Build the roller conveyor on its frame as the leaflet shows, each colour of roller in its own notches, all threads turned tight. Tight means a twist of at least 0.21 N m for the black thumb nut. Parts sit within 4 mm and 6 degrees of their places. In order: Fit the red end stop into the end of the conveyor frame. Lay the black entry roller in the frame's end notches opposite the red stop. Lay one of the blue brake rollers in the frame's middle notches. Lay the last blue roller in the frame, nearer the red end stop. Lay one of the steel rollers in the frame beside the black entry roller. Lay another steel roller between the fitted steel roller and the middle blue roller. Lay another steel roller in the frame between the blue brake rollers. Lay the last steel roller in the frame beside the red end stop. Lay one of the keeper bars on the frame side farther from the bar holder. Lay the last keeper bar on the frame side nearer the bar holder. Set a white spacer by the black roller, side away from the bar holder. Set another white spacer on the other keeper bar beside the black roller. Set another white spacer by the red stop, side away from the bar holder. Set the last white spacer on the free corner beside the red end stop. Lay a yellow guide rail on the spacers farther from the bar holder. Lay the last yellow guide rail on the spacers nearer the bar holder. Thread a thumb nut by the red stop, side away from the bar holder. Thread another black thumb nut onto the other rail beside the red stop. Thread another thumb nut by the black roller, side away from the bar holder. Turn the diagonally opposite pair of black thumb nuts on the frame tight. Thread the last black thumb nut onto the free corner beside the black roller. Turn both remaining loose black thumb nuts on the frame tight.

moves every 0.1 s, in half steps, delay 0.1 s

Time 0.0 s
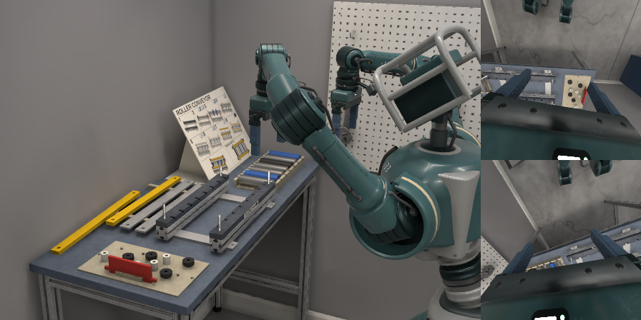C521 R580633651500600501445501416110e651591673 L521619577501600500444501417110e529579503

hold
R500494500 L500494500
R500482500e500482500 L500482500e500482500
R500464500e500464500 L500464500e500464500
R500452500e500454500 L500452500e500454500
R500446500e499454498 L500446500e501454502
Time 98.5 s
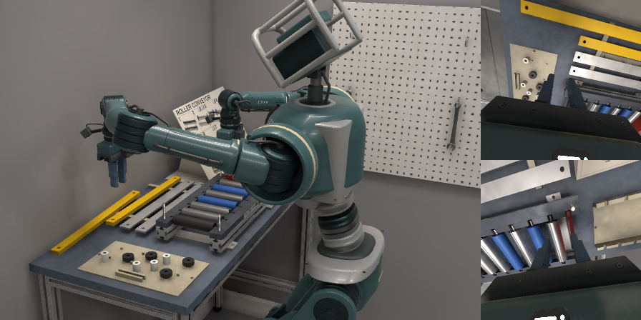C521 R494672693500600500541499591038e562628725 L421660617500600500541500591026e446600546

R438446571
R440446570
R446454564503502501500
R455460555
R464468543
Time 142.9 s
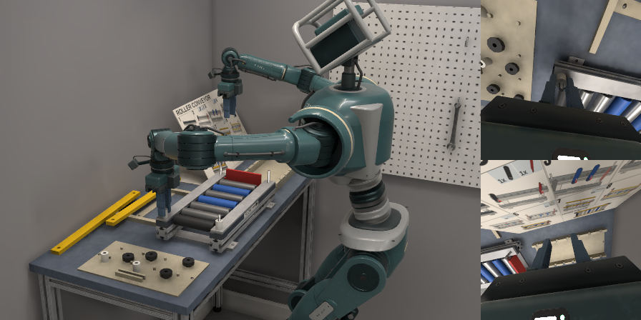C521 R495653764501600502542498591038e567617761 L451683619501600500541499591019e479611551

hold
hold
hold
L500496500
L500476500
L499454498500504500500
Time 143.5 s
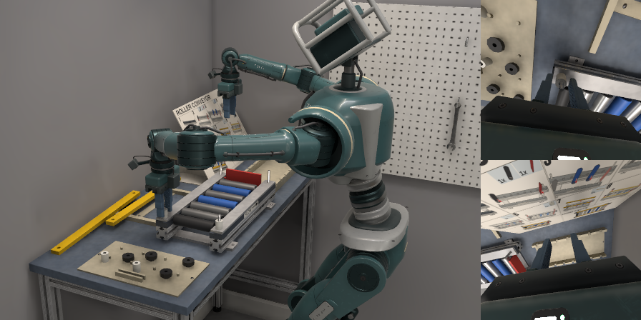C521 R495653764501600502542498591038e567617761 L451683619501600500541499591032e479611551

L498440492500520500500
L496442480500536500500e513476482
L489466460500544500500
L483498441500546500500
L476522424500550500500
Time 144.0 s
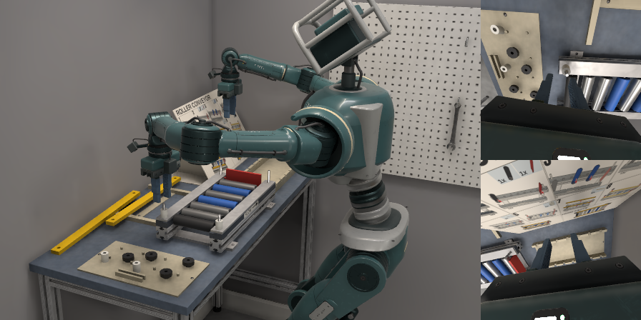C521 R495653764501600502542498591038e567617761 L449671613501600501563499577032e483608544

L474534416500556500500
L474540412500562500500
L476540411500562500500
L476536420500554500500
L481530433498546501500
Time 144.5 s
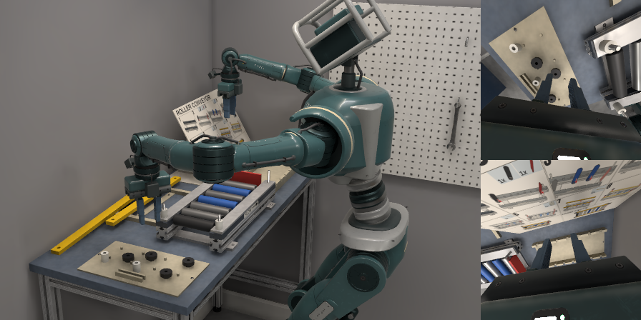C521 R495653764501600502542498591038e567617761 L443680590501600501594499535032e491614532

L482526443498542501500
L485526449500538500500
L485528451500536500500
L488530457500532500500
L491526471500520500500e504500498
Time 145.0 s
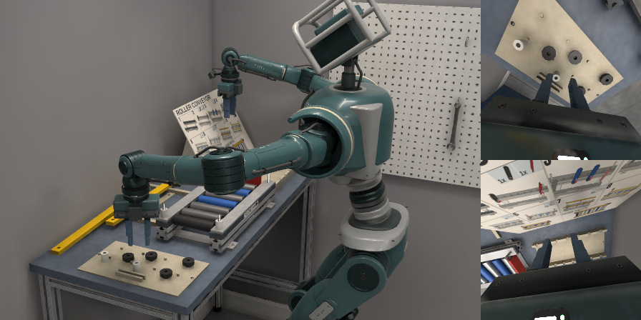C521 R495653764501600502542498591038e567617761 L439687576501600500600499500032e495617528

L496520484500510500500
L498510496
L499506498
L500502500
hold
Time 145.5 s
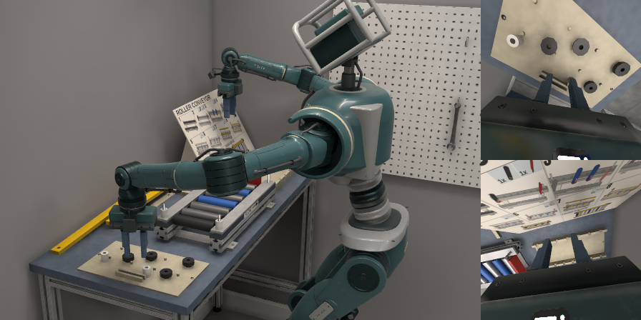C521 R495653764501600502542498591038e567617761 L438691573501600501600499493032e495617528

hold
hold
L504500495500508500500
L510500492500516500500
L515500490500524500500
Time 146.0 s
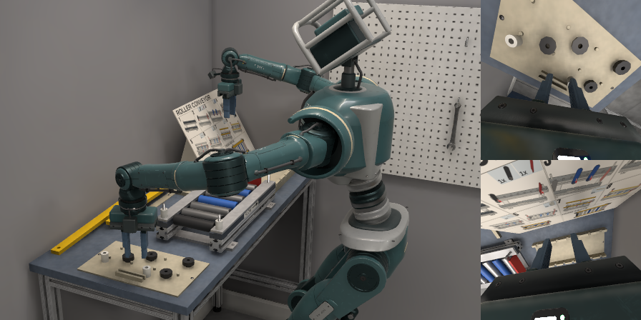C521 R495653764501600502542498591038e567617761 L438691572501600500599499489032e495617528

L518500488500532500500
L519500485500534500500
L519500485500534500500
L517500486500528500500
L515500490500522500500
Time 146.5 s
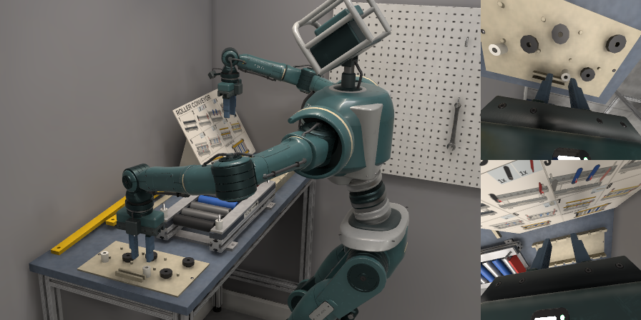C521 R495653764501600502542498591038e567617761 L443691569500600500592500461032e500618524

L510500492500516500500
L505500497500510500500
L502500499500504500500
L502500499500502500500
hold
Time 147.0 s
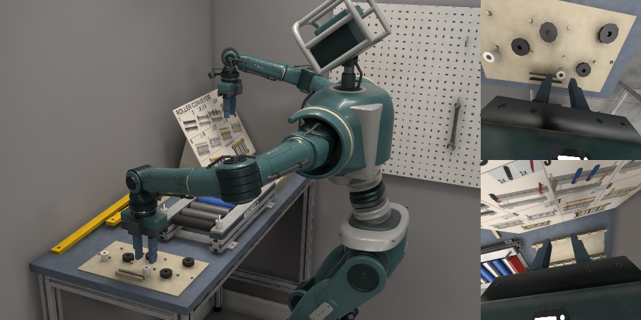C521 R495653764501600502542498591038e567617761 L445691567500600500588500452032e503618522

hold
hold
L498518501
L498536501
L500540500
L500532500
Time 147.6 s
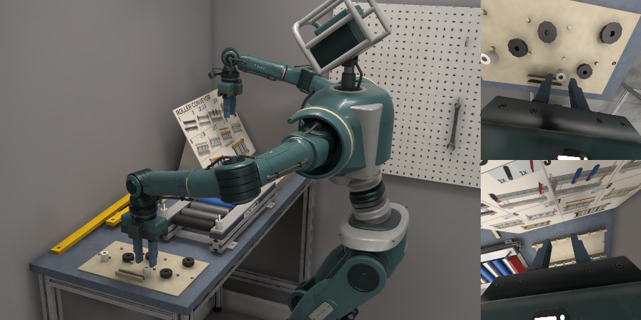C521 R495653764501600502542498591038e567617761 L445696567500600500588500452032e501619523

L500522500
L500512500
L500504500
L500502500
hold
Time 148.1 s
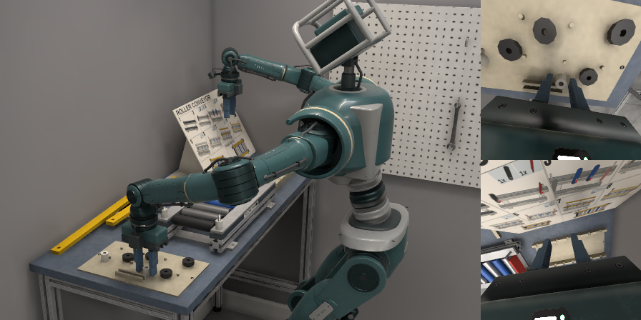C521 R495653764501600502542498591038e567617761 L445700567500600500588500452032e501620523

hold
hold
L500500500500500500468
hold
hold
hold
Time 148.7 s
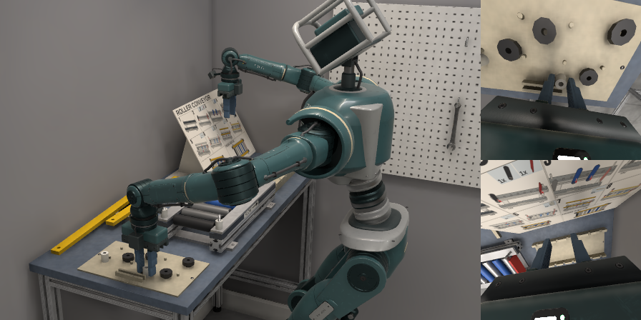C521 R495653764501600502542498591038e567617761 L445700567500600500588500452019e501620523

hold
hold
L500486500
L501462502500498500500
L509438511500492500500
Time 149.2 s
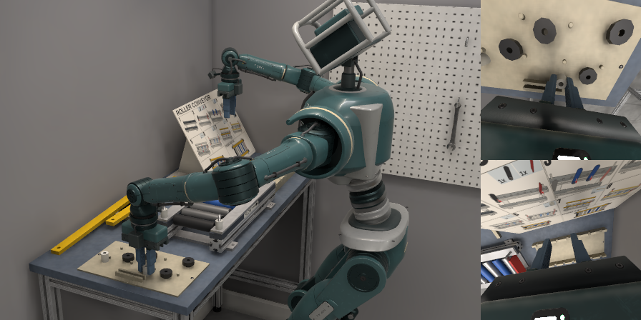C521 R495653764501600502542498591038e567617761 L445697567500600500588500452018e502619522

L523426529500484500500
L537432550500476500500
L550454570500472500500e495484507
L560474584499472498500
L563482589499474498500
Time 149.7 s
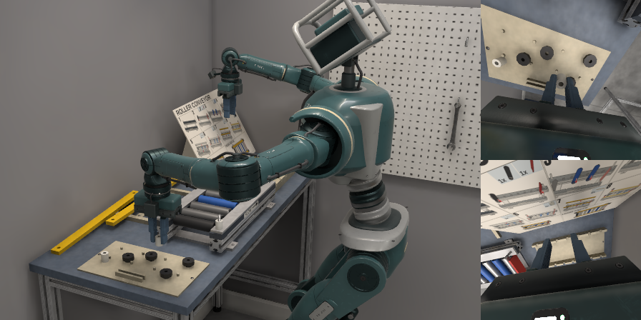C521 R495652764501600502542498591038e567617761 L454683579499600500595501469018e502617522

L564486591502472499500
L563488589502472499500
L563488589500472500500
L565488590500472500500e452482554
L564486588502472499500e452476563
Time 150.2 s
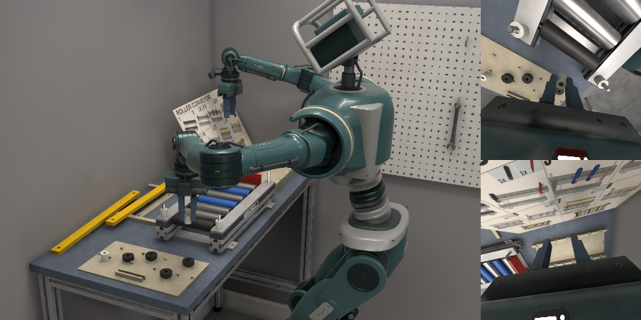C521 R495653764501600502542498591038e567617761 L473679606500600499600500496018e490613534

L563486589502472499500
L563488589502472499500
L563488589500472500500
L563486589500472500500e458480598
L564486591502472499500e467476605
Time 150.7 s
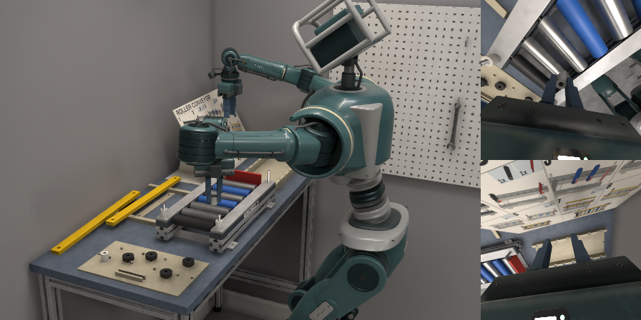C521 R495653764501600502542498591038e567617761 L489675630500600499598500521018e477607557

L564486591502472499500e475478612
L563486589502472499500e483482610
L564486588500472500500e491482612
L563486589500472500500e501482614
L563488589500472500500
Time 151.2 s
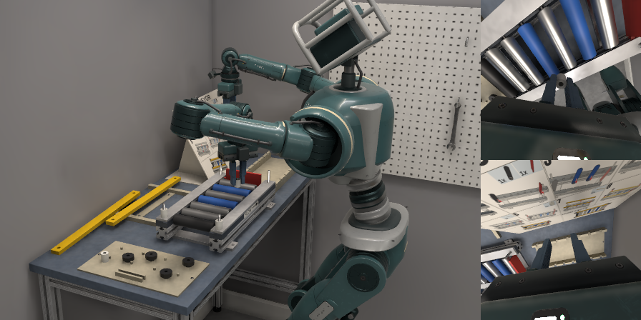C521 R495653764501600502542498591038e567617761 L505672651501600499590500543018e473603581

L563488589502472499500
L558488580502474499500
L548490567502478499500
L539492554502484499500
L531494544500488500500
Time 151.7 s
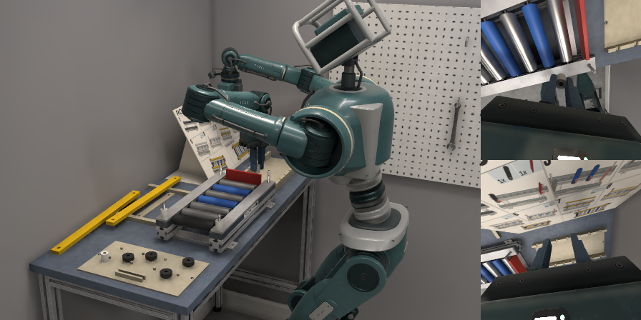C521 R495653764501600502542498591038e567617761 L521669673502600500578499563018e479600611

L526496538500488500500
L525498537500488500500
L527500536502490499500
L526504534500490500500
L519508526500492500500
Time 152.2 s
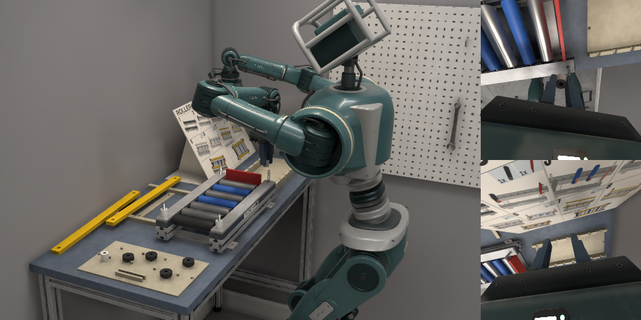C521 R495653764501600502542498591038e567617761 L528668683502600499571499571018e484600622

L510512515
L503510505
hold
L500502500
hold
hold
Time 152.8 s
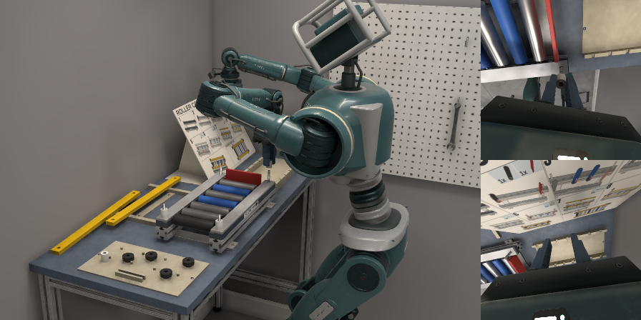C521 R495653764501600502542498591038e567617761 L529670685502600500570499572018e486601625

hold
L500502500
L500506500501500502500
L500510500
L500512500
L500512500
L500512500
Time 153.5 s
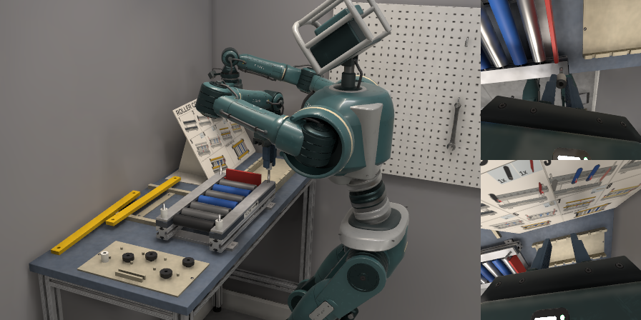C521 R495653764501600502542498591038e567617761 L529672685501600500570499572018e486602625

L500512500
L500510500
L500510500
L500512500
L500512500
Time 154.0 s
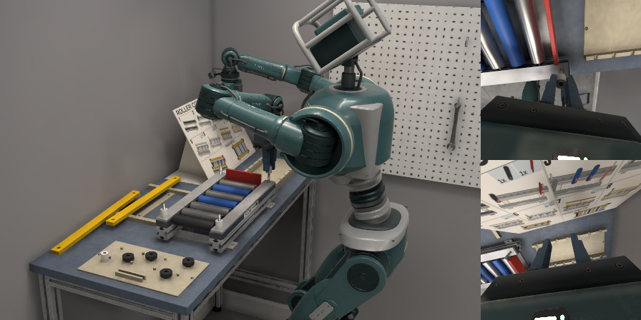C521 R495653764501600502542498591038e567617761 L529675685501600500570499572018e485604625

L500510500
L500510500
L500512500
L500512500
L500510500
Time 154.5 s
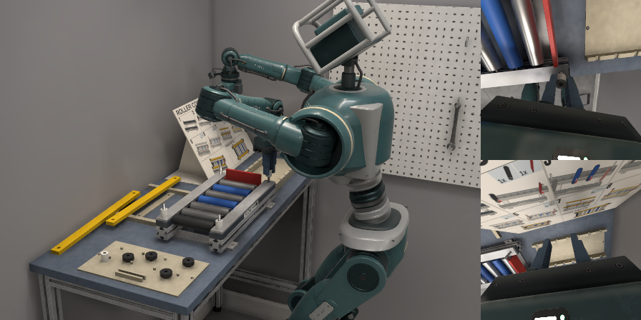C521 R495653764501600502542498591038e567617761 L529679685501600500570499572018e486605626

L500510500
L500512500
L500512500
L500510500
L500510500
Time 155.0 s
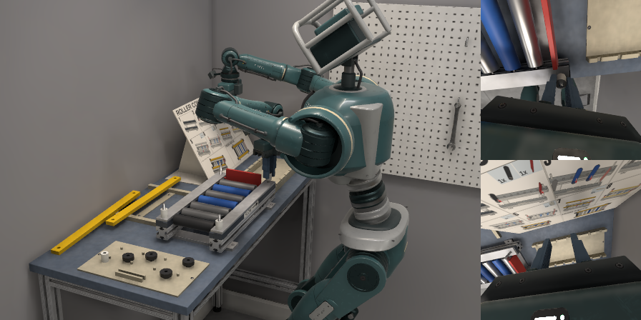C521 R495653764501600502542498591038e567617761 L529681685501600500570499572018e485607626

L500512500
L500510500
hold
hold
L500500500500500500514
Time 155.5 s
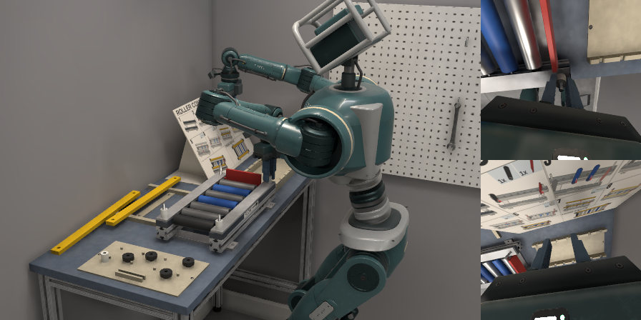C521 R495653764501600502542498591038e567617761 L529683685501600500570499572018e486608627

hold
hold
hold
L500496500
L500474500
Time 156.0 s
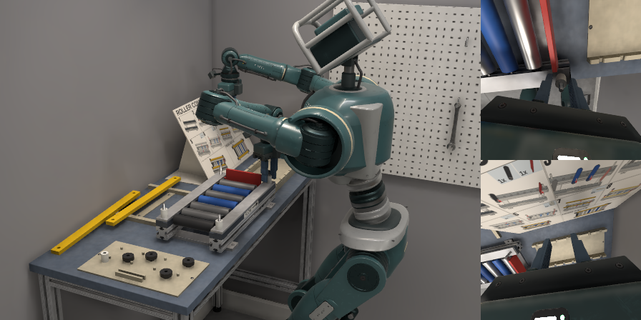C521 R495653764501600502542498591038e567617761 L529684685501600500570499572032e486608627

L499450498500498500500
L491434491500490500500
L479432482500482500500
L460452465500480500500
L440478449500478500500
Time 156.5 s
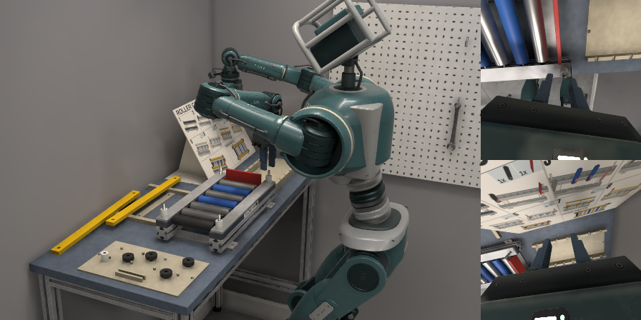C521 R495653764501600502542498591038e567617761 L527671683501600500565499576032e484601622

L426496436500476500500
L418502431500476500500
L417504429500474500500e473494401
L417504429500474500500
L416504427497474499500
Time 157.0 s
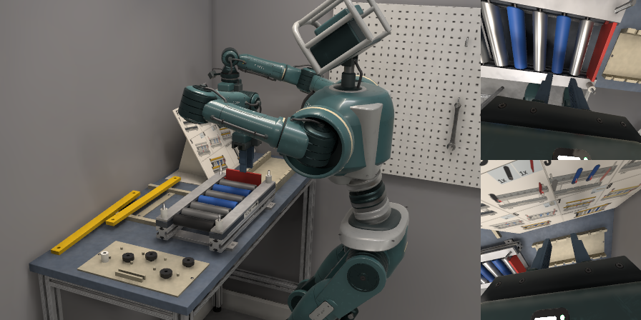C521 R495653764501600502542498591038e567617761 L506669665501600501544499590032e475598594

L416504427497474499500
L416504427498474501500
L417504429500474500500
L417504429500474500500
L415504428498474501500
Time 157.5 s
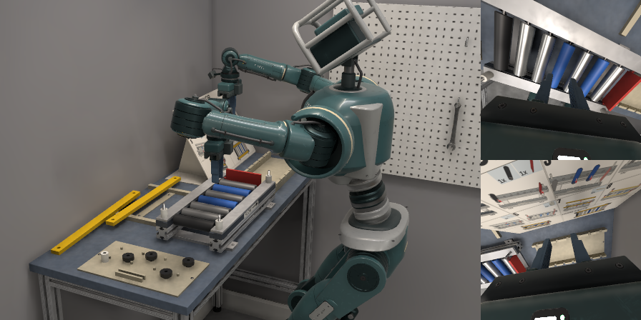C521 R495653764501600502542498591038e567617761 L486669647501600501524499597032e474601574

L415504428498474501500e516506430
L417504429500474500500
L417504429500474500500
L417504429498474501500
L417504429498474501500
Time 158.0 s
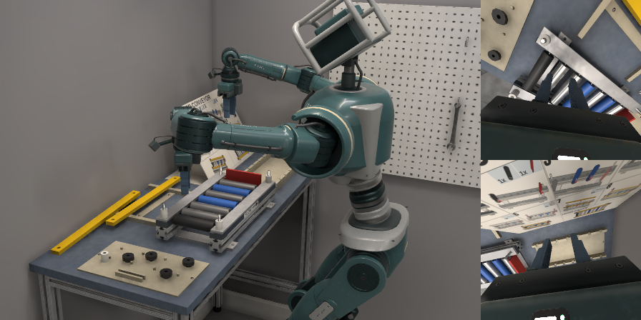C521 R495653764501600502542498591038e567617761 L463671628501600501499499600032e479604555

L416504427498474501500
L416504427500474500500
L416504427501474502500e508504482
L417504429499474503500
L416504430498474501500
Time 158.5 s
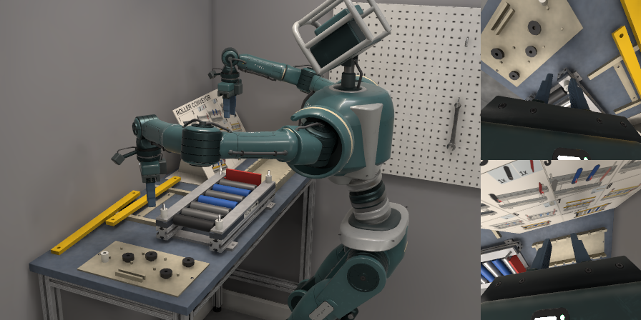C521 R495653764501600502542498591038e567617761 L441672609501600501475499597032e482607546

L417508429500476500500
L418514431500476500500
L428534439498474501500
L441558450498474501500
L462570468499478503500
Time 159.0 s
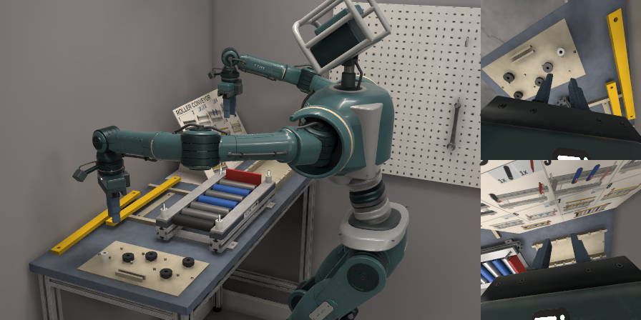C521 R495653764501600502542498591038e567617761 L418677589501600501451500587032e480612549

L482568487499484503500
L495552498501490502500
L500532500500494500500
L501516502
L501508502
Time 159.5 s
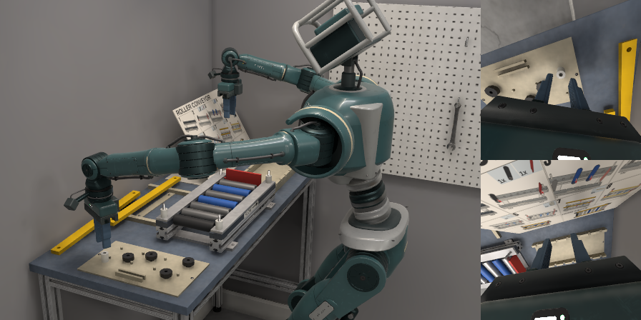C521 R495653764501600502542498591038e567617761 L415691586501600501441500581032e479617551

hold
hold
hold
L500512500500494500500
L501526502500488500500
L501536502500488500500
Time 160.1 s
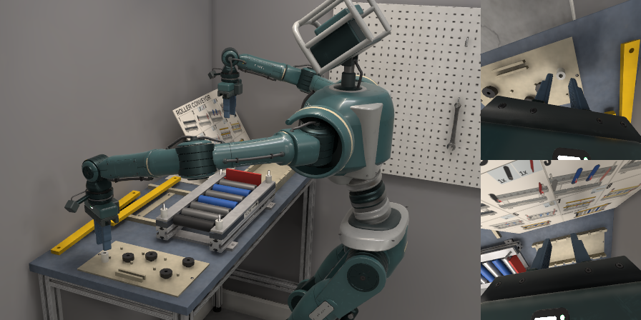C521 R495653764501600502542498591038e567617761 L415693586501600500439500579032e478619552

L500536500500490500500
L500528500
L500516500
L500508500
hold
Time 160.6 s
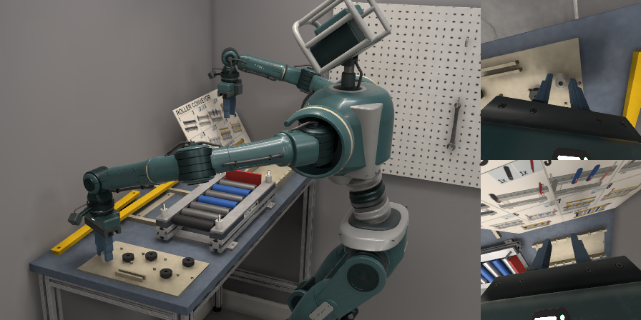C521 R495653764501600502542498591038e567617761 L415700586501600501435500576032e478621553

hold
hold
hold
L500500500500500500468
hold
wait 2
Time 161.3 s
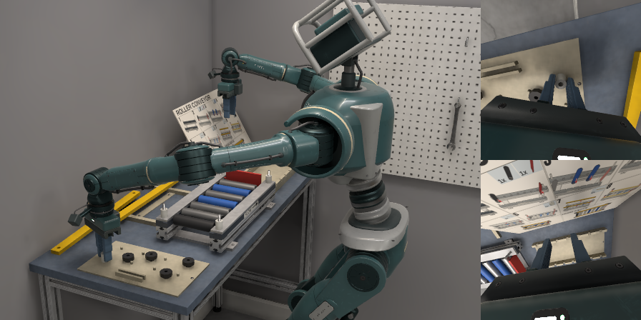C521 R495653764501600502542498591038e567617761 L415701586500600501435500576019e478621553

hold
hold
L501488502e501486497
L502464504
L508450514500504500500
L520452532500508500500
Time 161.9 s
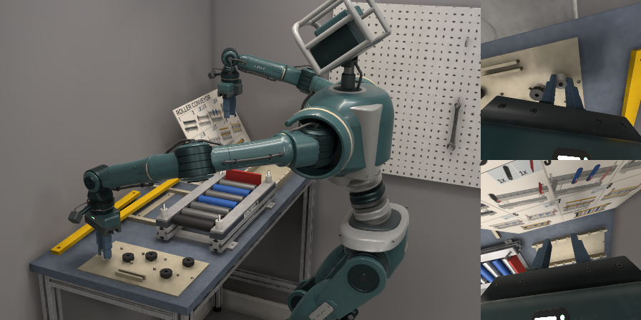C521 R495653764501600502542498591038e567617761 L415696587500600501435500576018e478618552

L533464552500512500500
L543474570500514500500
L552480581502516499500
L557482587502516499500
L558482589500518500500
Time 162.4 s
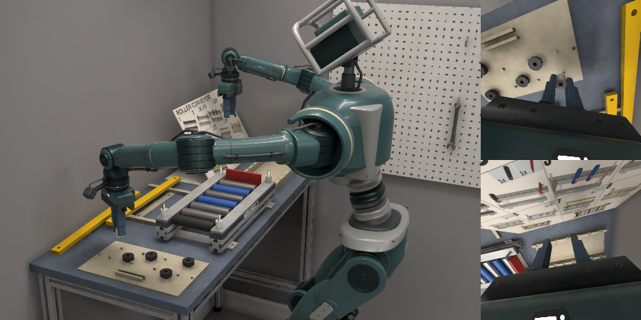C521 R495653764501600502542498591038e567617761 L426688604500600501445499583018e478613553

L556482590500518500500
L556482590500516500500e486480542
L556482590501516497500
L558482589502518499500
L558484589500518500500
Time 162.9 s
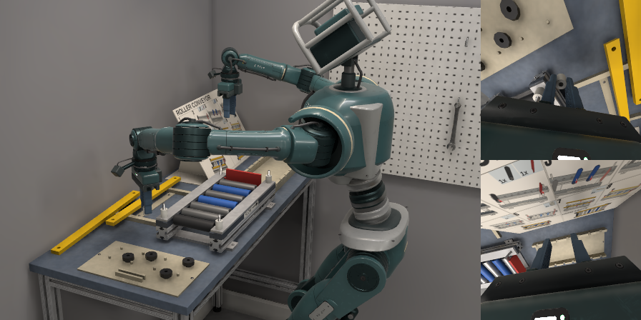C521 R495652764501600502542498591038e567617761 L439683625500600501457500590018e475610561

L556482590500518500500
L556482590500516500500
L558482589502516499500
L558482589502518499500
L556482590500518500500e501486577
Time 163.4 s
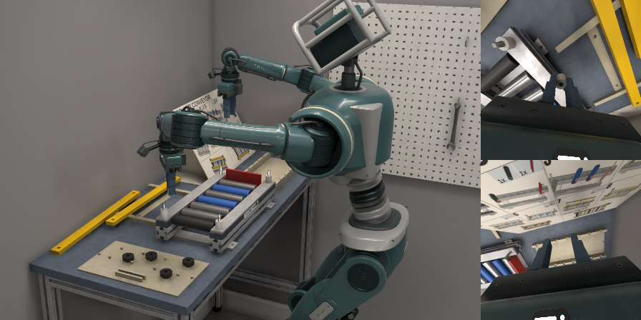C521 R495653764501600502542498591038e567617761 L456678652501600501474499596018e472607581

L556482590500516500500e506484581
L556480590500516500500
L555480588500516500500
L555482588502518499500
L556484585502518499500
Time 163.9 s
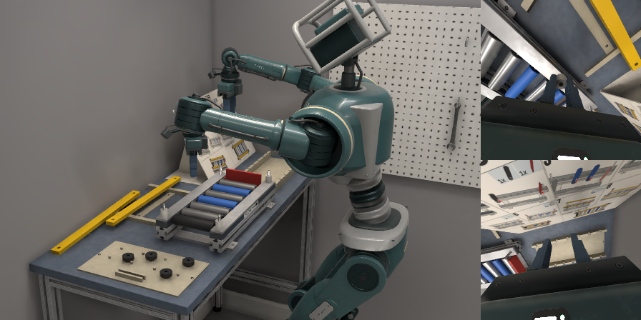C521 R495653764501600502542498591038e567617761 L471673676501600500489500599018e475604603

L549484576500514500500
L541486562500512500500
L532490551502510499500
L527494540502508499500
L523496538500506500500
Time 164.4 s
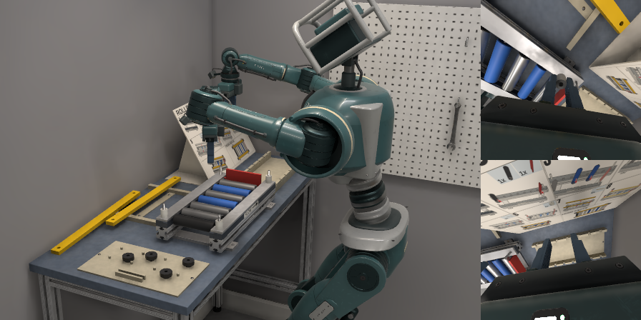C521 R495653764501600502542498591038e567617761 L482669692502600501501499600018e480604617

L522496536501506502500
L522498536501506502500
L521502534500506500500
L517508527500504500500
L509510513
